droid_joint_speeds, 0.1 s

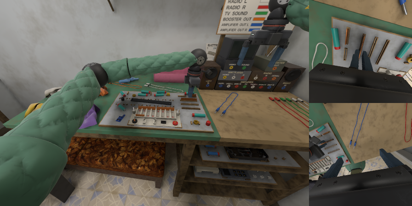R joints 100 52 -70 102 -77 116 -126, 727 -307 1087, 0 0 -100, 0 -100 0, 110. L joints 93 21 -84 95 93 -97 -8, 767 -70 879, 0 0 -100, -99 -13 0, 10. Torso joints 453. Base. Camera 149 15 1229, 80 17 -57, 21 -98 0

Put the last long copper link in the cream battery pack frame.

[0.04, -0.02, 0.01, -0.04, 0.02, 0.04, 0.00, 0.00, 0.02, 0.01, -0.06, 0.02, 0.02, 0.05, -0.04, 0.91, -0.037, 0.000, 0.000, 0.00]
